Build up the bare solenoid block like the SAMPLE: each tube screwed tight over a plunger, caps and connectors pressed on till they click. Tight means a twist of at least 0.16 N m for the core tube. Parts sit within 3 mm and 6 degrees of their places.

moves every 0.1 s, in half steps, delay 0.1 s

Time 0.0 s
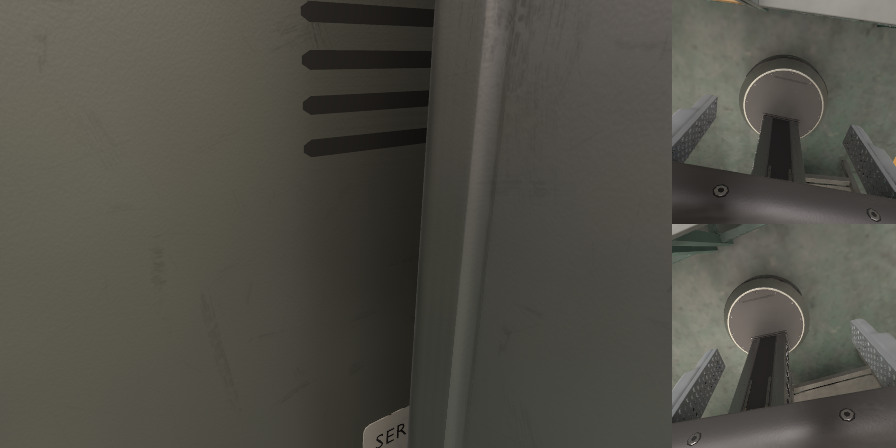C520 R507529391500600500584500554110e560454425 L442543363500600500584500554110e393450332

hold
B496500496
B486500485
B472501469
B459502454
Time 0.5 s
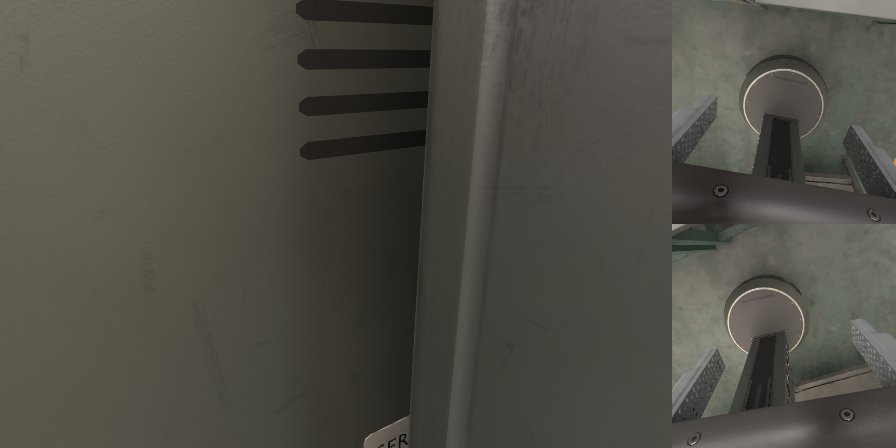C520 R510529389500600500586500551110e563454422 L445544363501600500586500551110e395450331

R513496490 L511494491 B448503443
B441503436
L503498497 B436504432
B436504431
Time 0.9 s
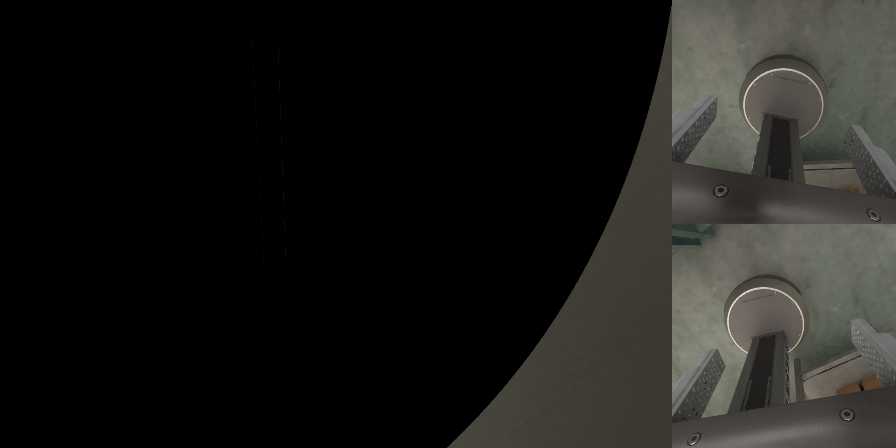C520 R542529364499600500594501534110e601454384 L473543350500600500594500534110e417450331

B439504435
B447503443
B456502454
B468501467
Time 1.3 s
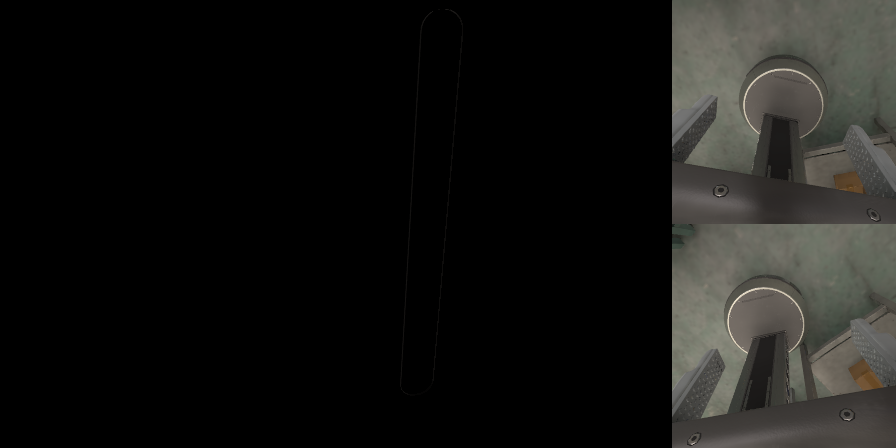C520 R564528336499600501599501517110e625454347 L493543335500600500599500517110e435450326

B482501481
R493502509 L494504507 B496500492
L494504507 B506500495
B513500490
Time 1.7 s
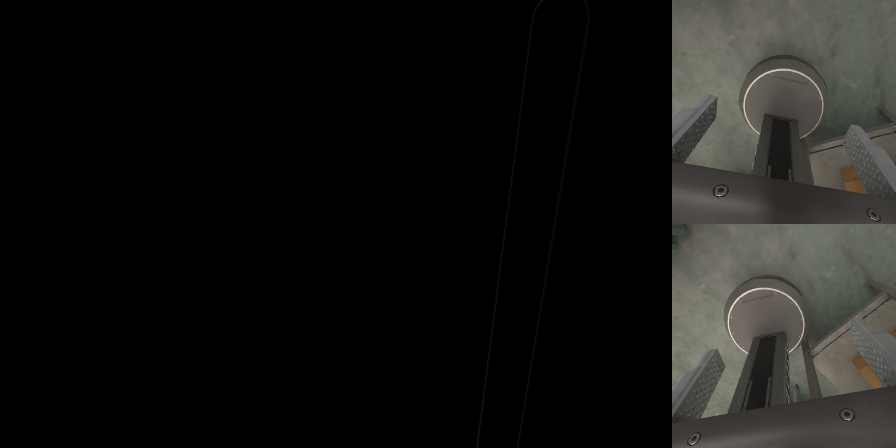C520 R567528331500600501599500514110e629454340 L496543332500600500599500514110e439450325

B519500484
R502500499 B525500477
B531500472
L501500504 B537499467
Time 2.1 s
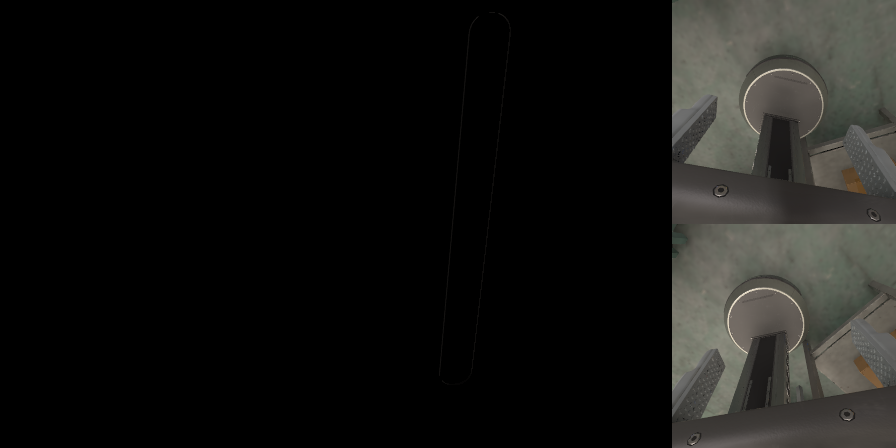C520 R570528338500600500600500509110e631454343 L499543342500600500600500509110e441451335

B543499463
R501502504 B549498459
B554498455
B557498452
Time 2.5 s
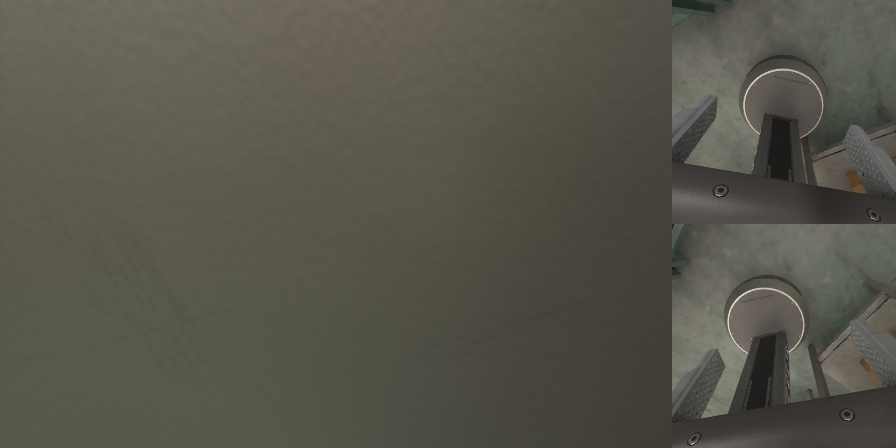C520 R580529354500600500600500496110e643454351 L511543367500600500600500496110e453450369

L503500501 B562497449
R502500499 B566497445
B569496443
B571496441
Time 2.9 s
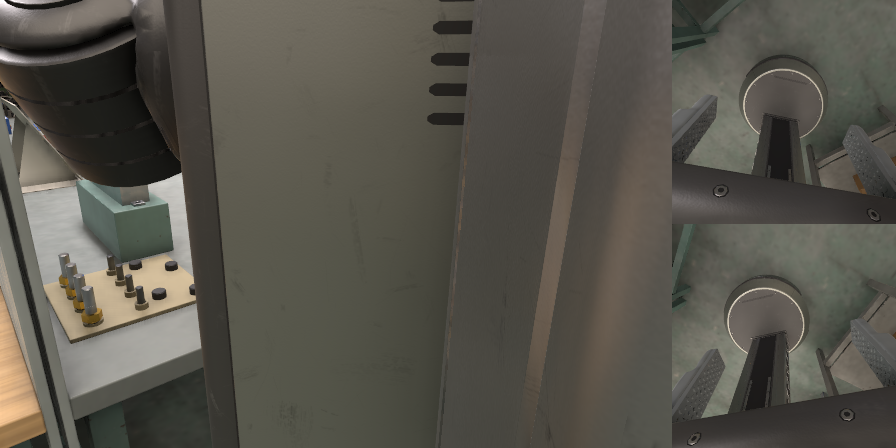C520 R595529372500600500598500481110e657454360 L529543396500600500598500481110e472450407

R503500501 B573496440
B574496440
B576495437
B577495436
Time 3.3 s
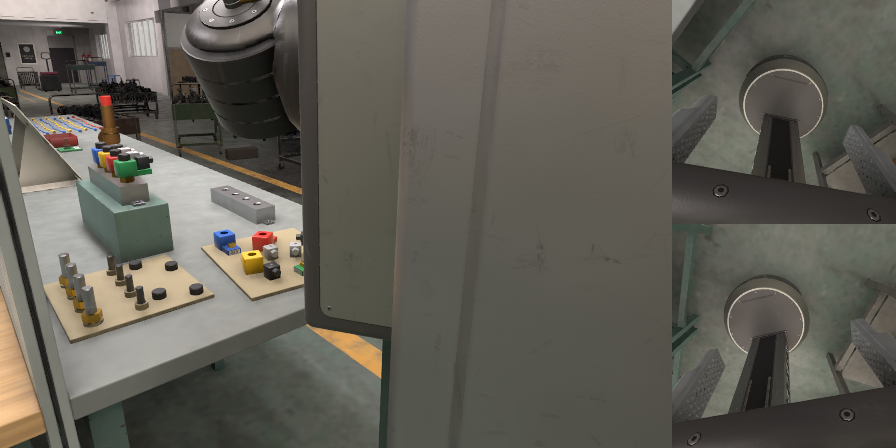C520 R616528389500600500593500463110e674454366 L555543425500600500593500463110e501451446

B577495439
B576496440
B573496441
B572496440
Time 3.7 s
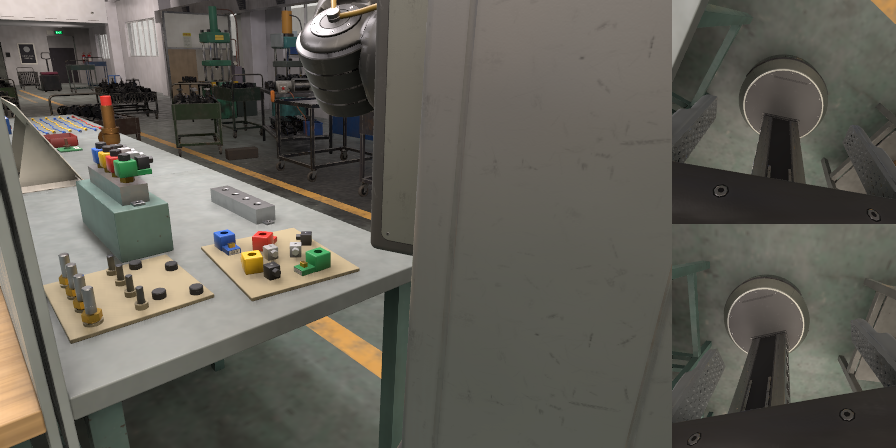C520 R637529402500600500586500449110e688454369 L582543447500600500586500449110e527451472

B570496442
B568496445
B564496448
B560497452
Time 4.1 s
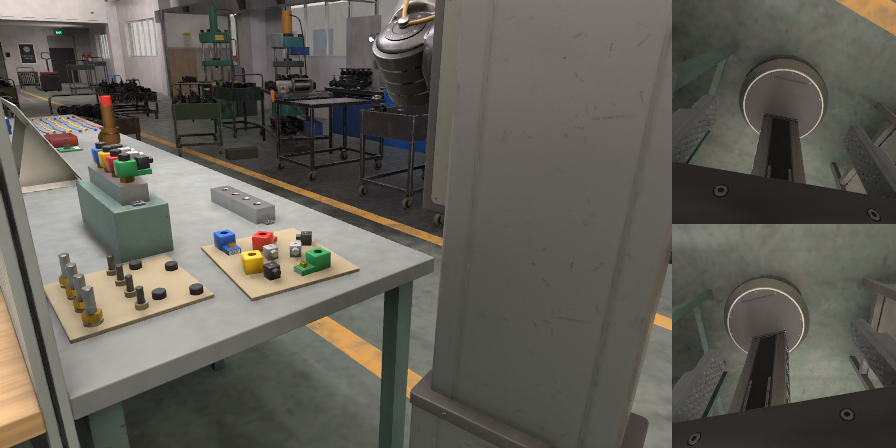C520 R663529411500600500575500434110e710454369 L618543465500600500575500434110e574451503

B555497456
B551497459
B545498464
B540498470
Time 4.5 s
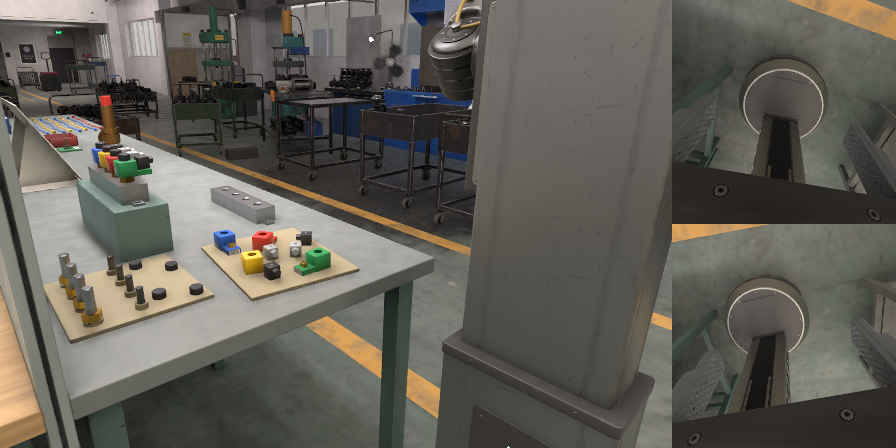C520 R680529414500600500567500426110e720454368 L641543473500600500567500426110e598451515

B534498473
B528499477
R497498499 B521499485
R496498500 L493498499 B515499489
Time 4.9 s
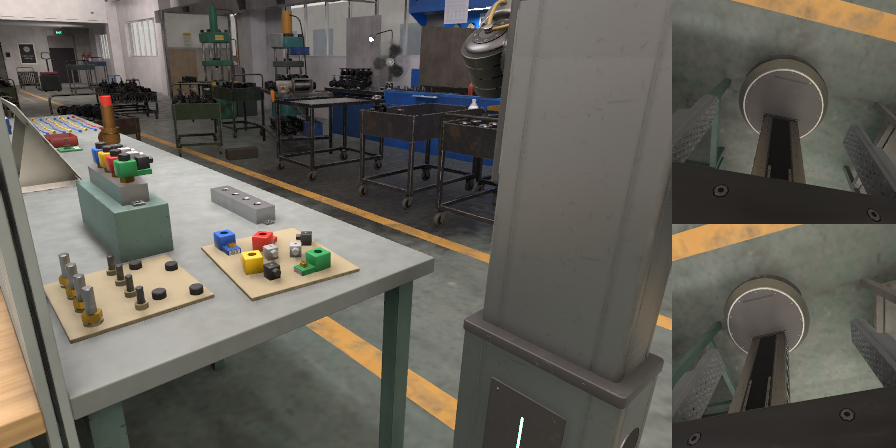C520 R692529416500600500561500421110e729454366 L658543478500600500561500421110e620451523

B509499492
L496498500 B504499497
B504499503
B509499512
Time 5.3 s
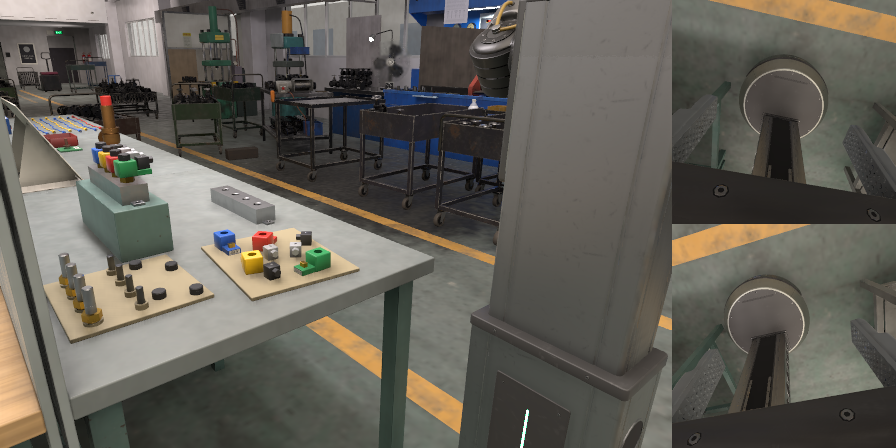C520 R694529417500600500560500420110e732454366 L661543479500600500560500420110e625450525

B515499522
B521500533
R503502507 L503504507 B526500542
R500500506 B532501551
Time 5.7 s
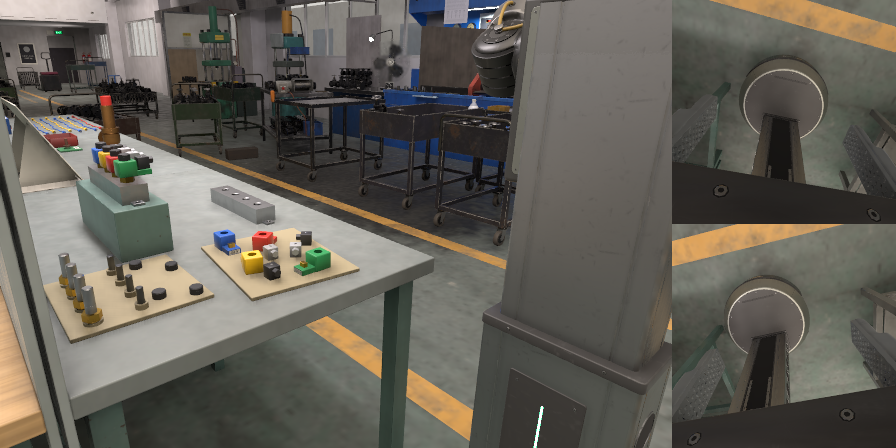C520 R699529426500600501565500424110e738454376 L662543486500600500565500424110e624450530

B536502560
B541502568
B544503572
R500500504 L499500503 B548504577
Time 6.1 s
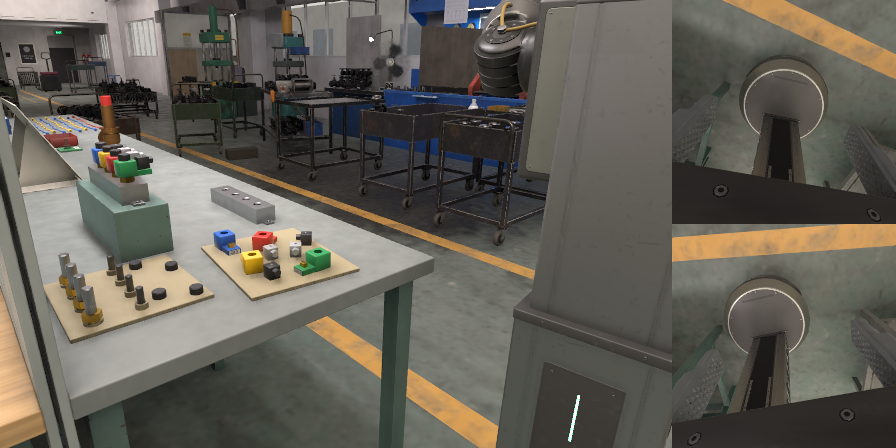C520 R706528452500600500576500435110e751454406 L660543505500600500576500435110e617451542

B552504582
L497500503 B555505583
B556505586
B558506589
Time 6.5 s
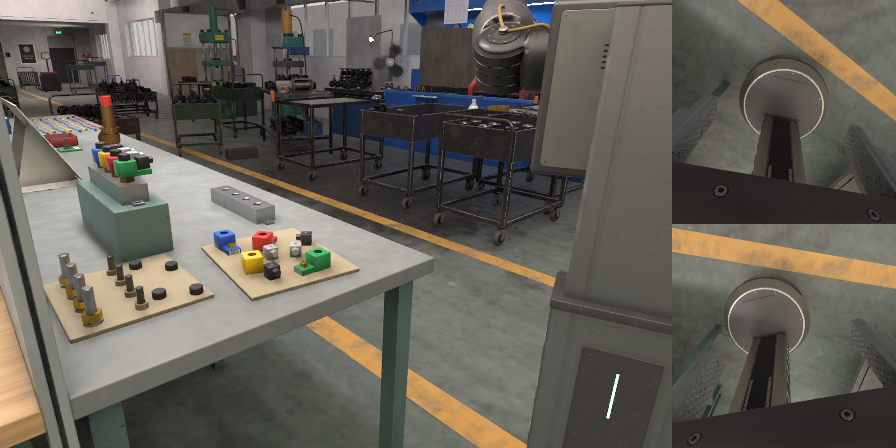C520 R709529490500600500589500454110e763454454 L651543532500600500589500454110e602450557

B559506589
R496500501 B560506588
B560506587
B559506585
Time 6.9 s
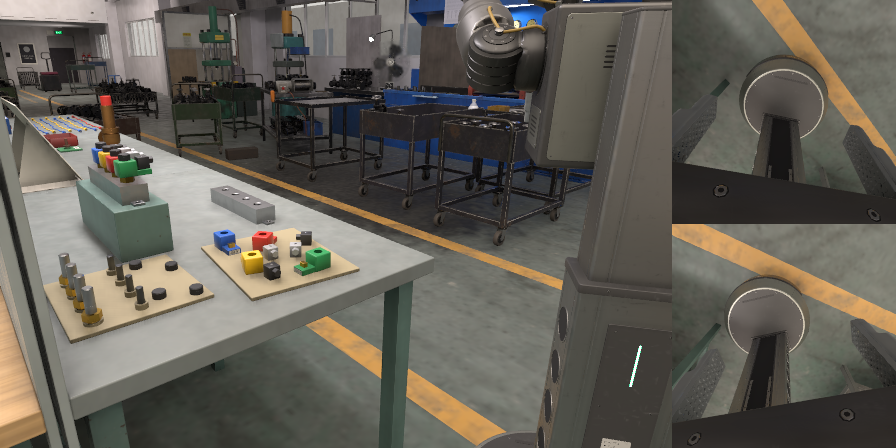C520 R701529532500600500598500478110e763454511 L635543558500600500598500478110e581451569

B557506582
B556505578
B553505574
B550504570
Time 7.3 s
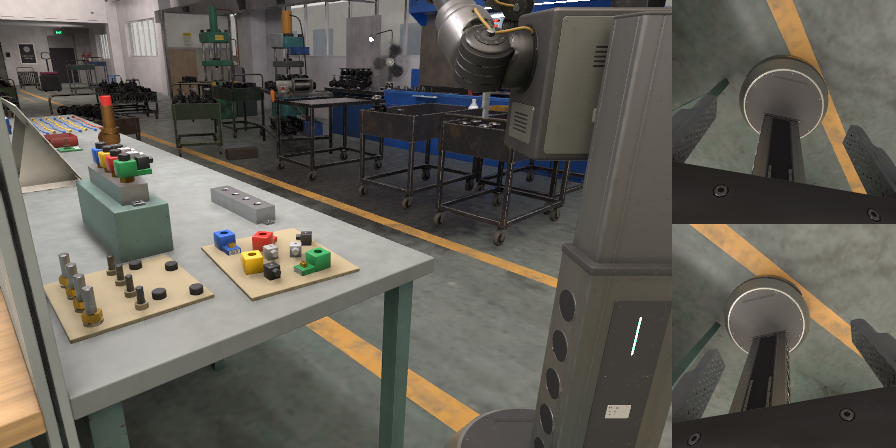C520 R682529574500600500600500505110e744454576 L611543581500600500600500505110e553451578

B546504566
B543504561
B538503554
R500498496 B534503546
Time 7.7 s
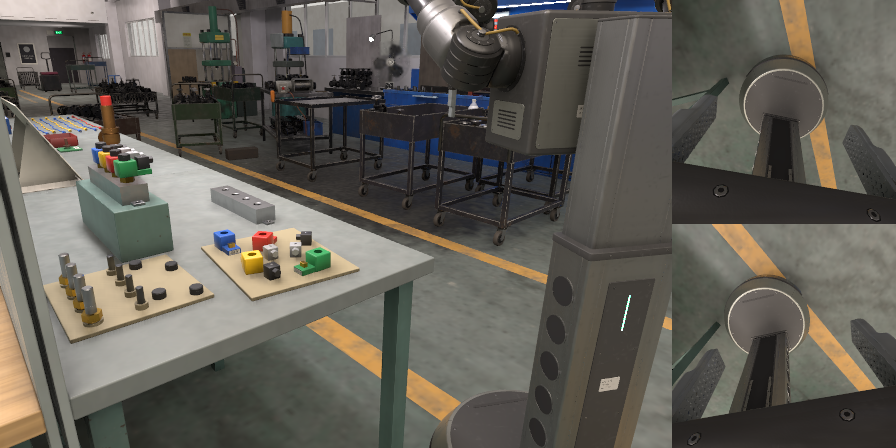C520 R665529596500600500598500522110e728454605 L594543591500600500598500522110e539451578

B528502539
L503498497 B523502531
R505498496 B518502523
B512502516
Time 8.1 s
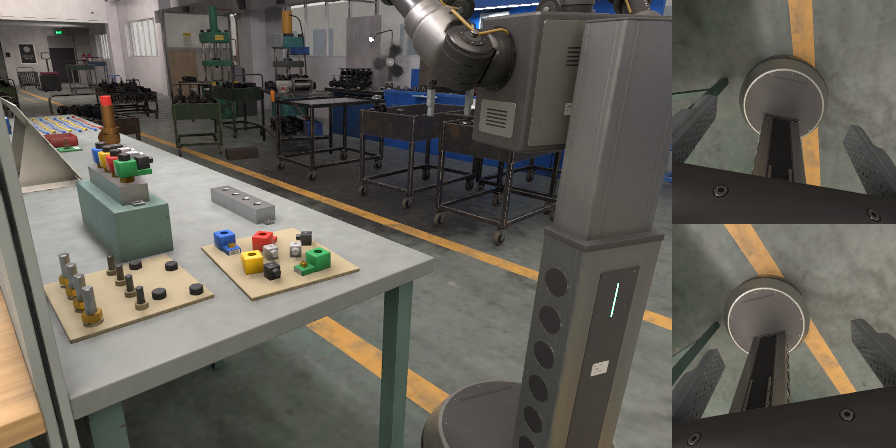C520 R651529610500600500595500533110e711454628 L581543597500600500595500533110e527451578

L504500499 B507501508
R503500497
hold
hold
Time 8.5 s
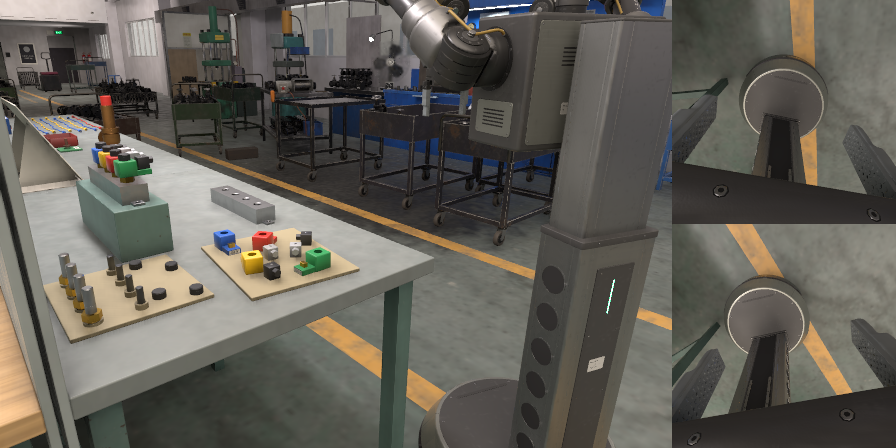C520 R649529613500600500594500534110e707454634 L579543599500600500594500534110e525451579

hold
hold
hold
hold
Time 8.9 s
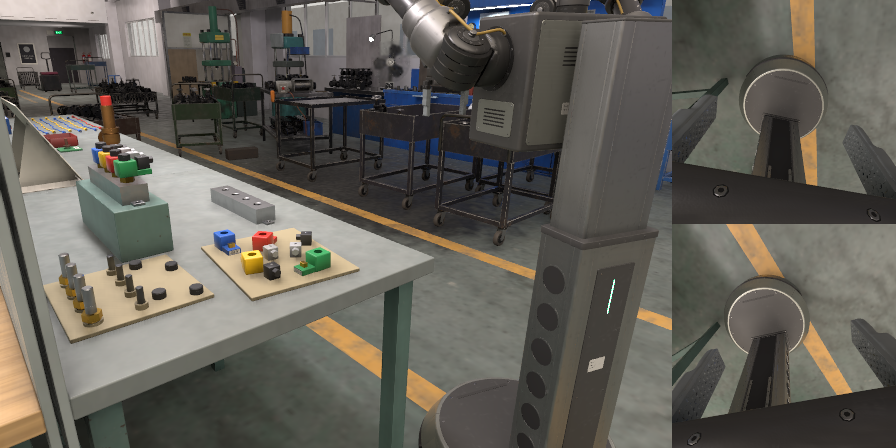C520 R648529612500600500594500534110e707454634 L579543598500600500594500534110e525451578

L502498499
hold
hold
hold
B501500502
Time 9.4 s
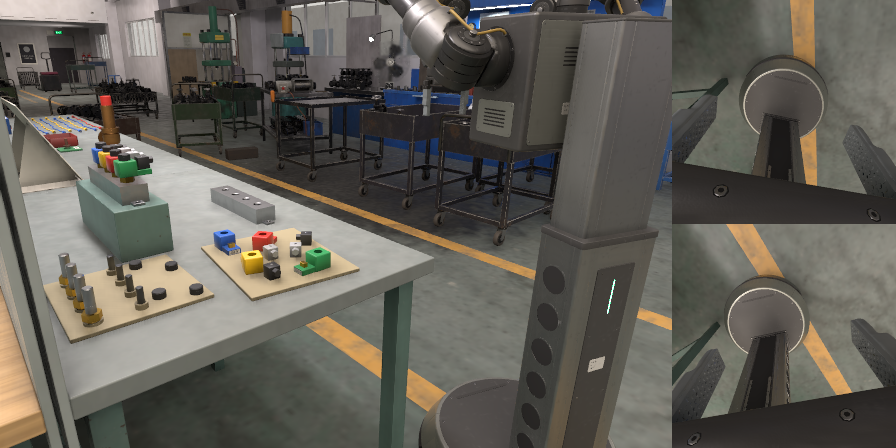C520 R648529612500600500594500535110e707454634 L579543598500600500594500535110e524451578

B505500507
B510500514
B516500521
B522500526
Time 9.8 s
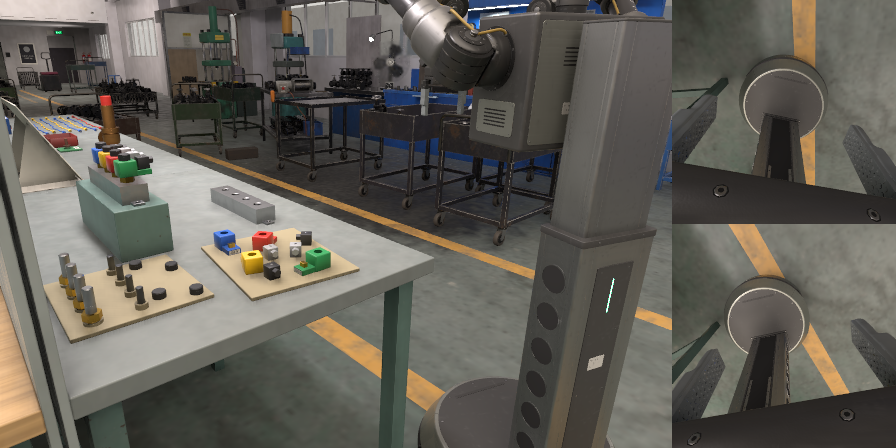C520 R644528615499600500592500538110e700454641 L575543598500600500592500538110e520450576

B527501533
B532501539
R498500501 L497500499 B536501545
B541501551
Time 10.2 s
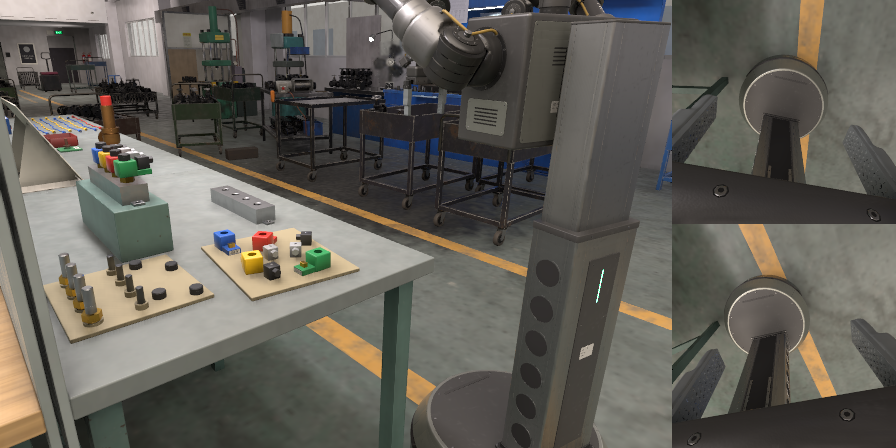C520 R627529627500600500587500549110e678454661 L561543602500600500587500549110e508451573

B545501559
R496500500 B549502566
B551502572
B553503576
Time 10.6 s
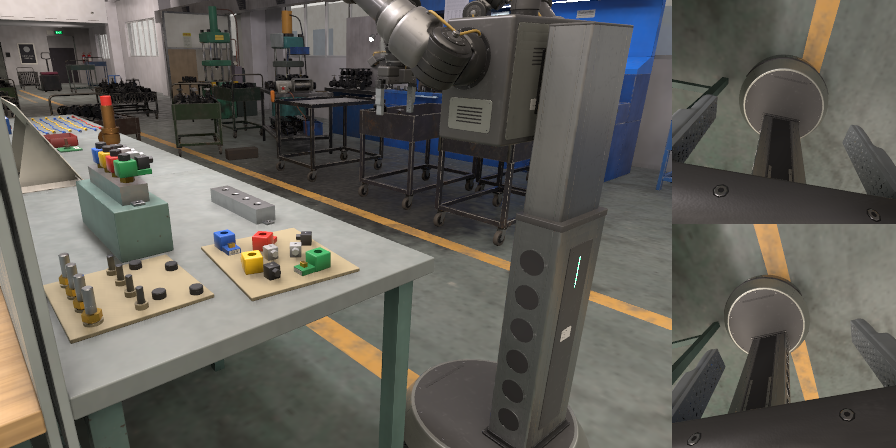C520 R602529640499600500578500562110e651454679 L541543605500600500578500562110e495450569

B556503580
B558504584
R496500500 B559504585
B560504588
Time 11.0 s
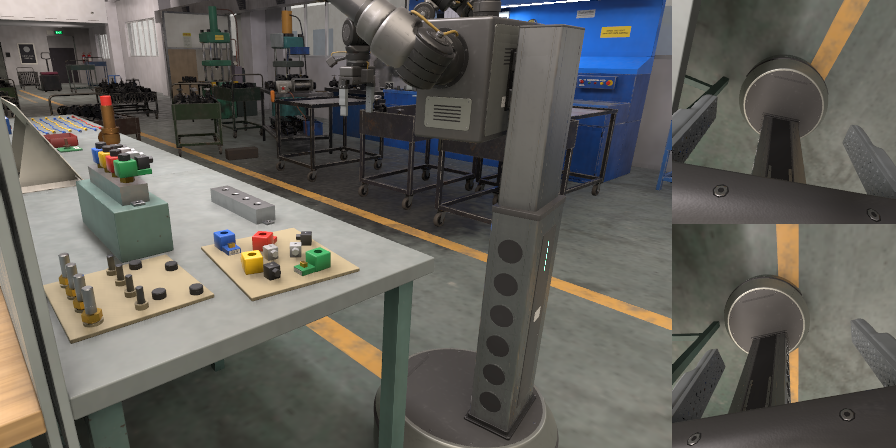C520 R559529652500600500559500580110e589454703 L509543602500600500559500580110e472451553

B560505587
L499500496 B559505587
B559505584
B557504580
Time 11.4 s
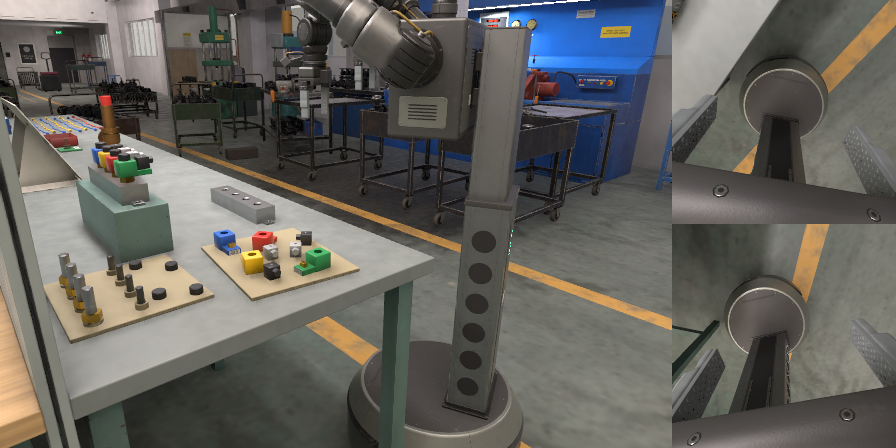C520 R520529652500600500540500592110e545454709 L483543592500600500540500592110e460451538

B554504578
B552504576
B550504572
B546503565
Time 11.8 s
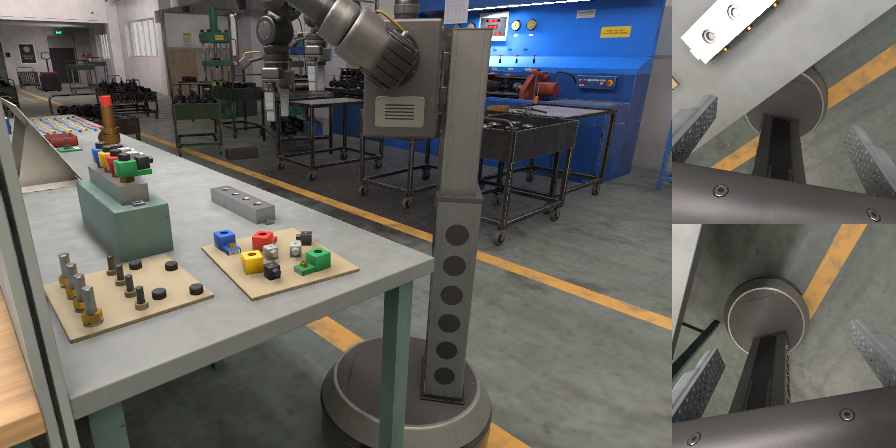C520 R482529644500600500518500598110e493454705 L459543577500600500518500598110e449451519

B542503559
B537503553
B532502546
R504498500 B527502537
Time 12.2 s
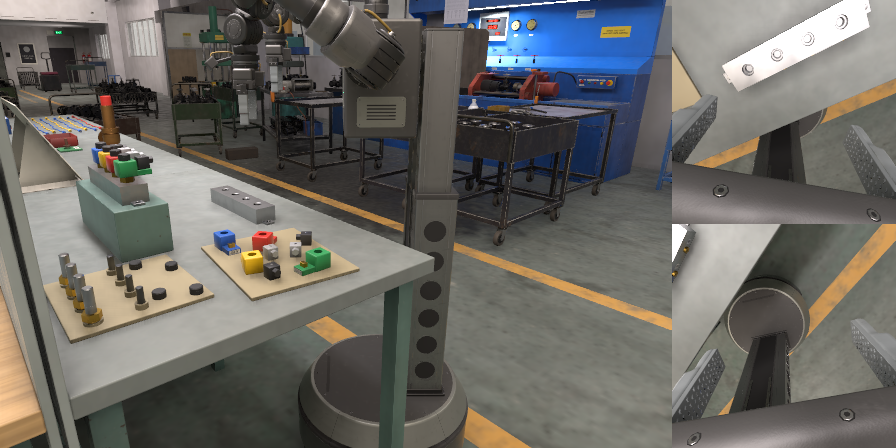C520 R451529629500600500497500600110e446454690 L442543559500600500497500600110e444451499

B523501529
L503498503 B518501523
R503500503 B511501514
B506501509
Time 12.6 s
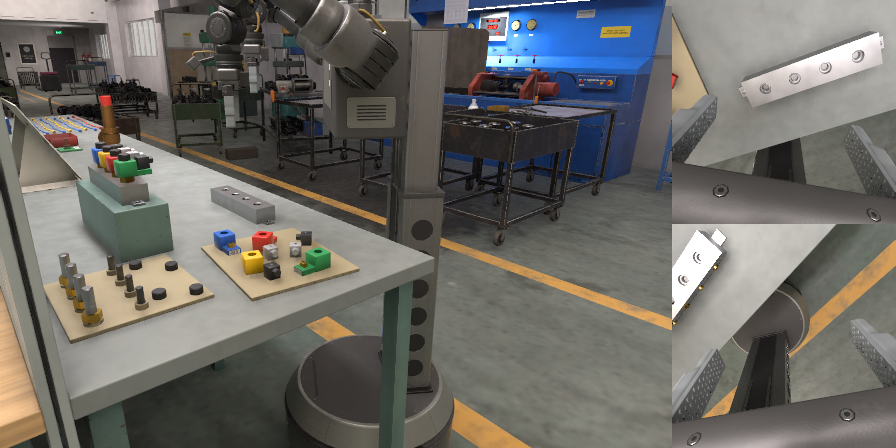C520 R439529621500600500490500599110e433454684 L436543551500600500490500599110e442451493

L503498503
hold
hold
hold
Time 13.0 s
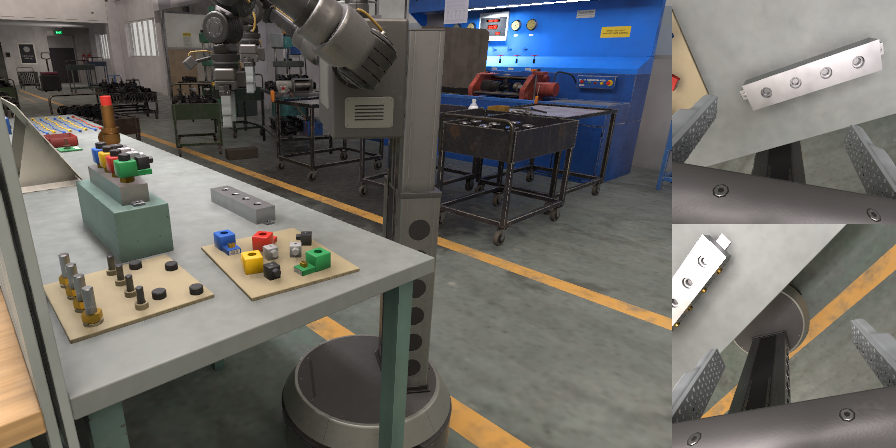C520 R438529621500600500489500599110e431454683 L435543550500600500489500599110e442451492

hold
hold
hold
L502500499500498500460 B500500500
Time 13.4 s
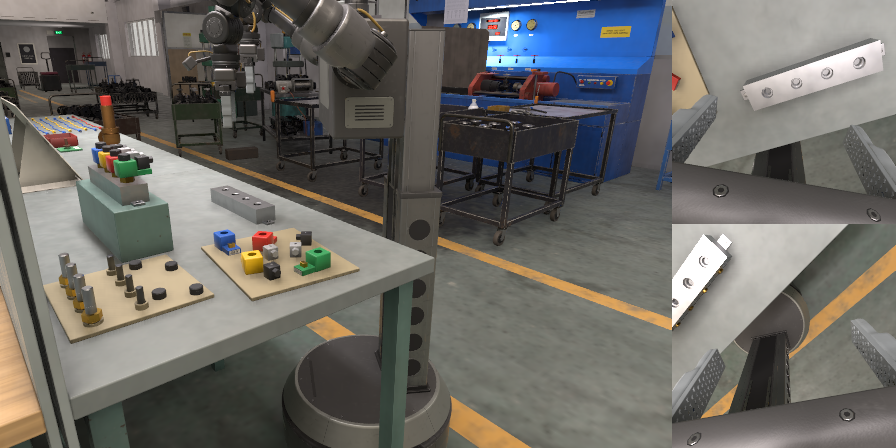C520 R437529620500600500488500599110e430454682 L435543550500600500488500599110e442451492

L506502487500490500460
L510506472500478500460
L516510444500470500460
L524516419500464500460
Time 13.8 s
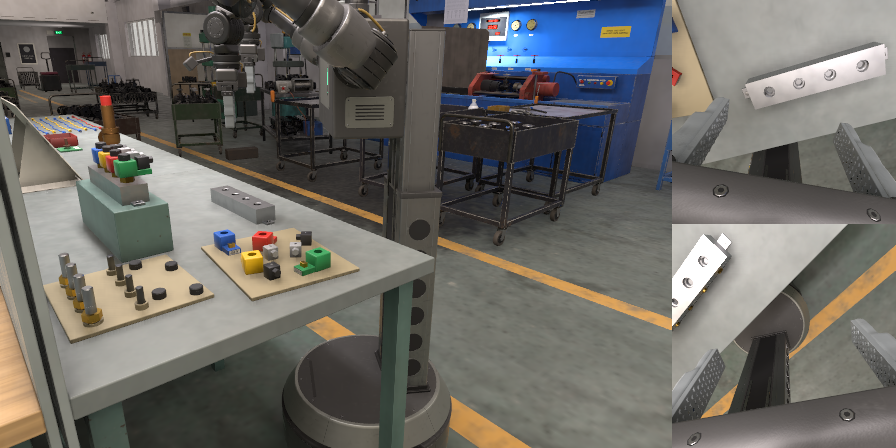C520 R438529621500600500488500599110e430454682 L436544547500600500482500598084e443451490

L526520399500460500460
L527522390500456500460e543520399
L521524386500454500460e553524395
L515524386500450500500e558530397
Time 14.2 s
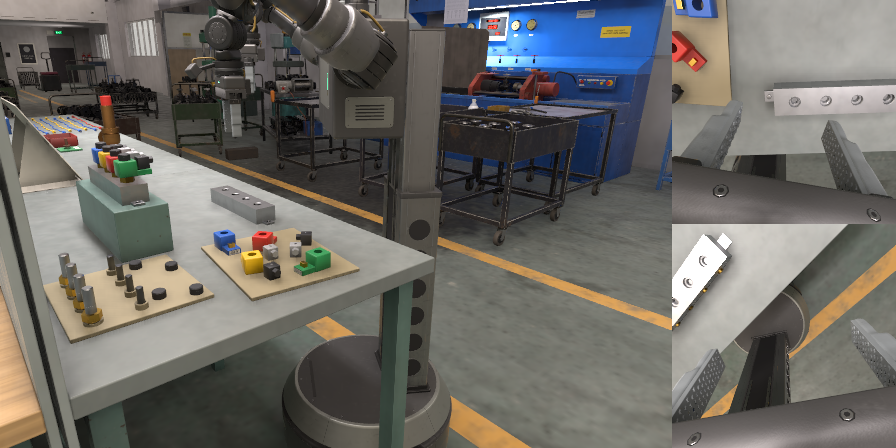C520 R438529620500600500488500599110e430454682 L441548527500600500453500588064e451456467

L506526386500448500471e562538402
L497526385497446499500
L485528387497446499500
L476530391498444501500
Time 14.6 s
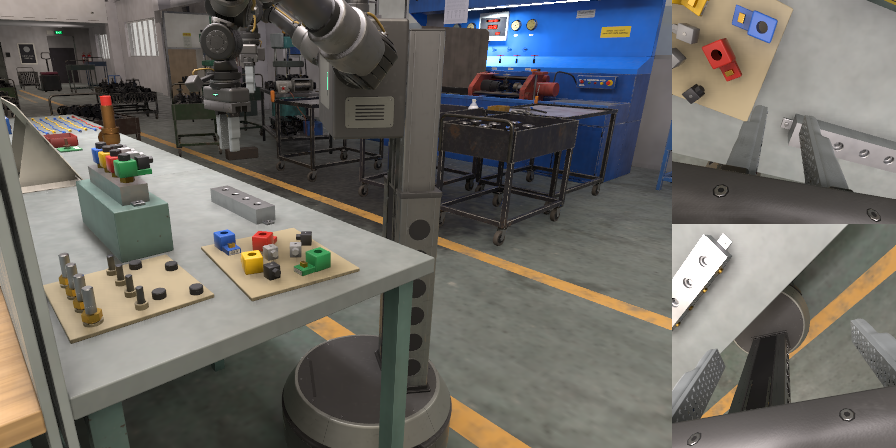C520 R438529620500600500488500599110e430454682 L441553504500600500425500566028e463464448

L462532395500442500500
L451530399500440500500
L436530405498440501500e519534473
L424530414498440501500e499524492
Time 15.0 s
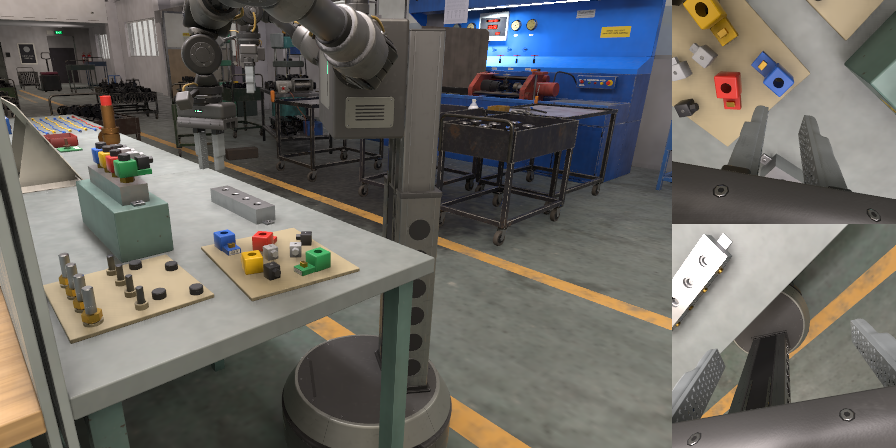C520 R438529620500600500488500599110e430454682 L435558486500600501407500537028e470472439

L412530425498442501500
L405528435498442501500
L398526444496444501500
L392526451497444503500
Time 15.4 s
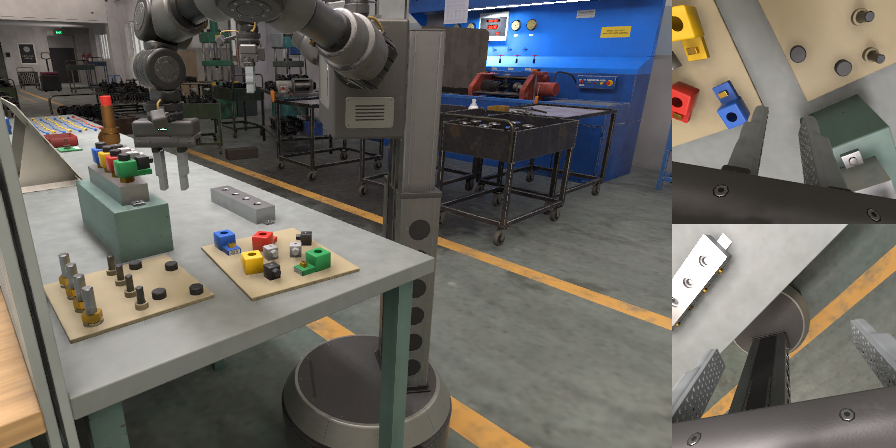C520 R438529620500600500488500599110e430454682 L420564471501600501400501498028e468477439

L389526460499446503500
L393524470499448503500
L412528479499452503500
L435538489499456503500
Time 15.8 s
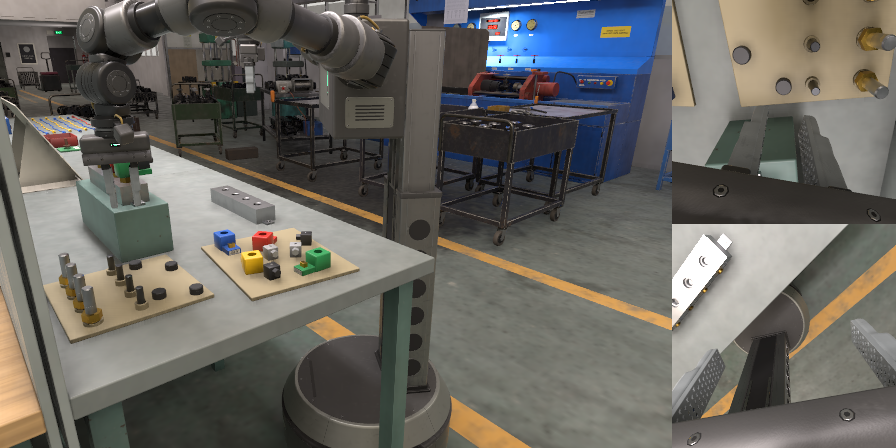C520 R438529620500600500488500599110e430454682 L400570462501600501408501461028e455482446

L464558497499460503500
L483572500499462503500
L494566502501466502500
L496546501500472500500
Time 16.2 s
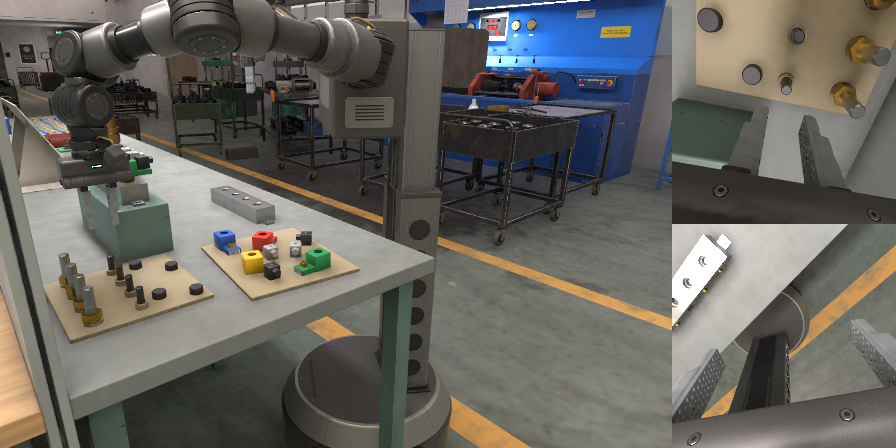C520 R438529620500600500488500599110e430454682 L391582460500600500425500434028e448492451

L499524503500482500500
hold
hold
hold
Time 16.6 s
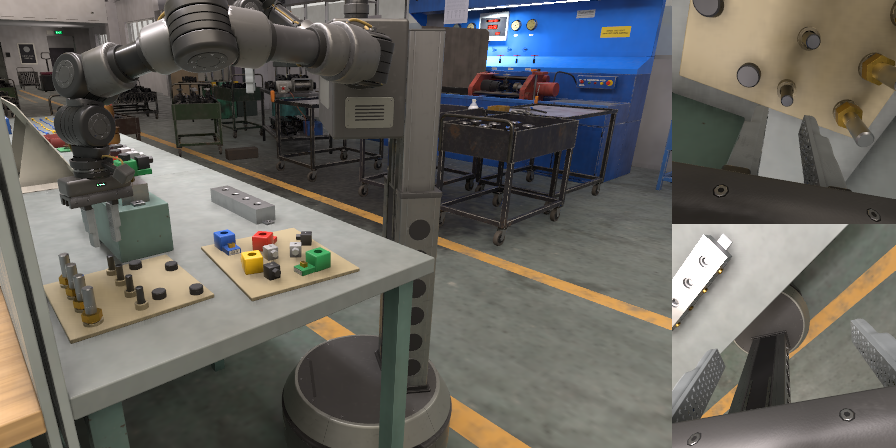C520 R438529620500600500488500599110e430454682 L391587460500600500432500426028e447494451

hold
L504510494
L509524490
L509538490
